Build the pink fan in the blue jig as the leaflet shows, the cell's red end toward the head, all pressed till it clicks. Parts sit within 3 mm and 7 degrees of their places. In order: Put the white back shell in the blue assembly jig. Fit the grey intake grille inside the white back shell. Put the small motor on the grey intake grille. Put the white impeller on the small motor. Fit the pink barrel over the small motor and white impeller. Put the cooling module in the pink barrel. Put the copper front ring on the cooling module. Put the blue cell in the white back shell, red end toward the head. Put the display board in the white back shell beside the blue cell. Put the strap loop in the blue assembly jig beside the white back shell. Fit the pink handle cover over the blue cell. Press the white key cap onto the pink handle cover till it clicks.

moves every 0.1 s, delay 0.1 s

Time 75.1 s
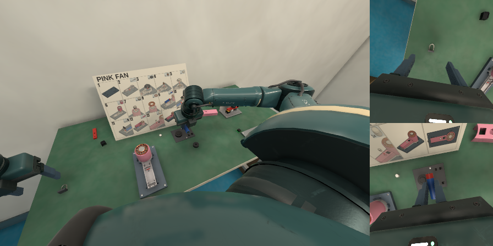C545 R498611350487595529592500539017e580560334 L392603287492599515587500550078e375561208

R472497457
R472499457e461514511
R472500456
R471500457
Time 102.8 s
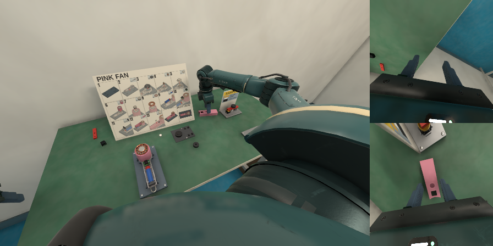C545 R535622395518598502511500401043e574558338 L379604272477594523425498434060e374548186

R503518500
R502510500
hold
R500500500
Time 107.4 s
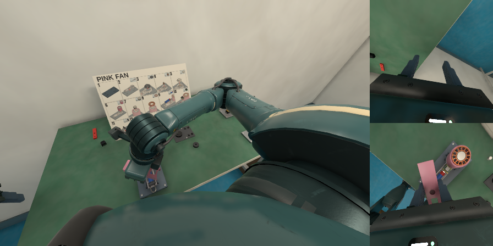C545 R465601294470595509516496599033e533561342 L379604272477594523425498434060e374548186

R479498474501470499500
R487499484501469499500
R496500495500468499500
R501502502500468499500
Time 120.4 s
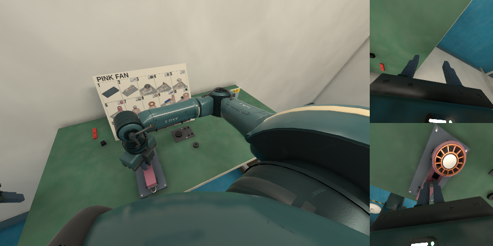C545 R466616306500600500545500589011e532568340 L379604272477594523425498434060e374548186

R500505500
R500505500
R500507501
R500509501
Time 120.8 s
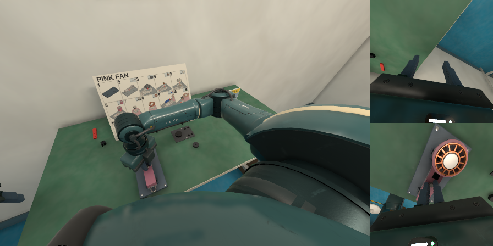C545 R465617307500600500545500589011e532569340 L379604272477594523425498434060e374548186

R500500500
hold
hold
hold
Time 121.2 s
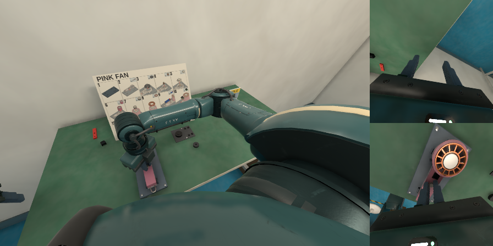C545 R466617306500600500545500589011e532568340 L379604272477594523425498434060e374548186

hold
hold
hold
R500500501500500500510
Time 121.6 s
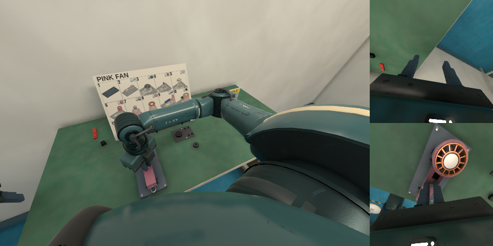C545 R466617306500600500545500589011e532569340 L379604272477594523425498434060e374548186

R500499501500500500509
hold
R500499502
R500497500
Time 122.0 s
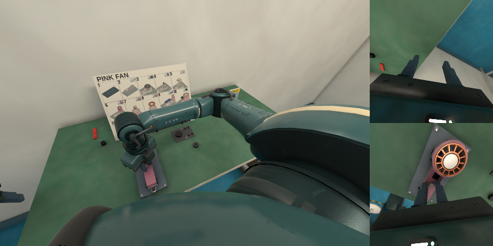C545 R466617307500600500545500589020e532568340 L379604272477594523425498434060e374548186

R500495500
R500496500
hold
hold
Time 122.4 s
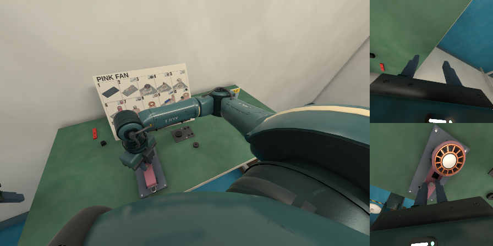C545 R466615307500600500545500589020e532568340 L379604272477594523425498434060e374548186

hold
R500500500500500500480
hold
hold
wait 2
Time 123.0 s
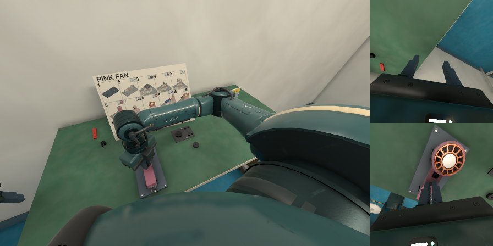C545 R466615307500600500545500589000e532568340 L379604272477594523425498434060e374548186

hold
R500500499
hold
R500501499
R500503499
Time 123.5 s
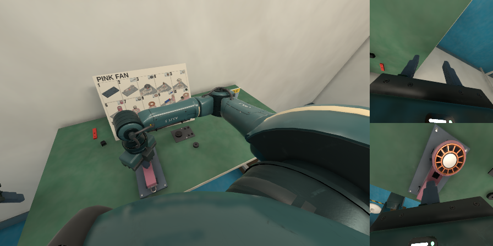C545 R466615306500600500545500589000e532568340 L379604272477594523425498434060e374548186

R500505499
R500506500
R501508500
R501510500
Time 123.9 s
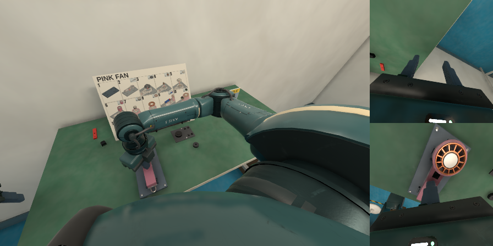C545 R465616306500600500545500589000e532568340 L379604272477594523425498434060e374548186

R500512500
R500500500
hold
hold
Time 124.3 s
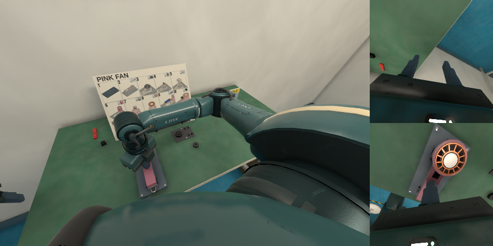C545 R466616306500600500545500589000e532568340 L379604272477595523425498434060e374548186

hold
hold
hold
R504490507501500502540
R509479516503500505540
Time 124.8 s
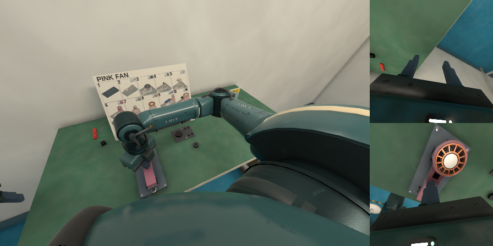C545 R466616306500600500545500589000e533567340 L379604272477594523425498434060e374548186

R515476528506500510540
R519480536508500513540
R522483541507500511539
R524484542506500508500
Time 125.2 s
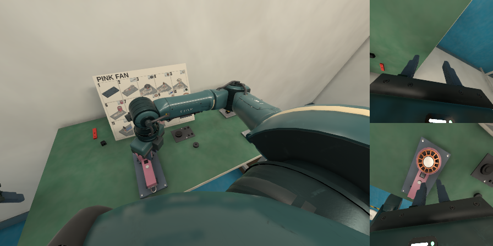C545 R472606319485599509545499589035e552562342 L379604272477594523425498434060e374548186

R523486540504499507500
R521488535502499507500
R517490528501500506500
R512492522501500505500
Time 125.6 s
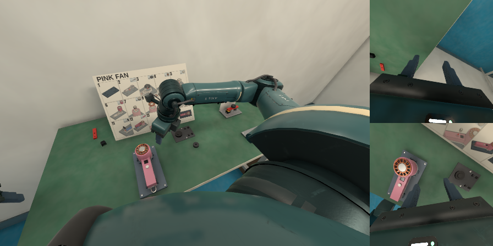C545 R481601333476596513544499590060e567558340 L379604272477594523425498434060e374548186

R507496513501500503500
hold
hold
hold
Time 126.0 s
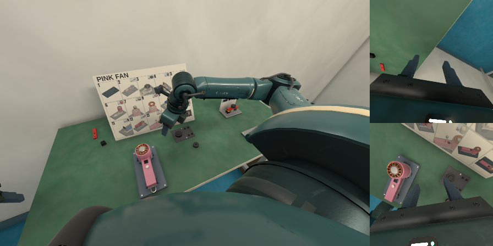C545 R484599339471595514544500590060e574556338 L379604272477594523425498434060e374548186

hold
hold
hold
hold
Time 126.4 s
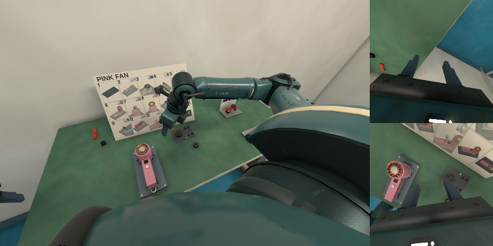C545 R484599339471595514544500590060e574556338 L379604272477594523425498434060e374548186

hold
hold
hold
hold
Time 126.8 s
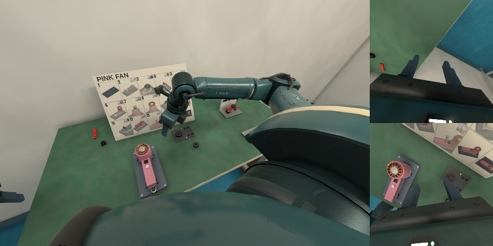C545 R484599339471595514544500590060e574556338 L379604272477594523425498434060e374548186

done
